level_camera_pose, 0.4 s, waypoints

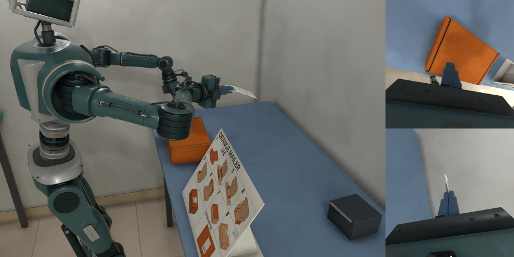R 122 506 1251, 79 17 59, 15 -99 9, 0. L -86 707 1548, 24 95 -20, 37 -28 -89, 0. Base. Camera 1649, -1 47 88, 100 2 0
R531626563579517559515401509000 L478677637524595480537472411000 B500500500

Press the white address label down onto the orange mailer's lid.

R511643577577521560519402508000 L495678632511598483516481403000
